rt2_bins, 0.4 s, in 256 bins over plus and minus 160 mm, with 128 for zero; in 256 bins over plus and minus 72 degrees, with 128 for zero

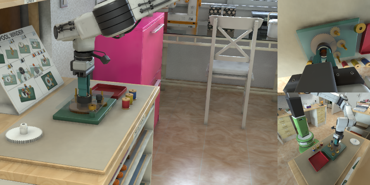R 749 2 97, 0 0 -100, 0 -100 0, 21. Base. Camera 281 1294 554, 19 -93 -32, -98 -21 3

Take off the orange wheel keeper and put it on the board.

0 121 126 136 128 128 128 255 128 128 128
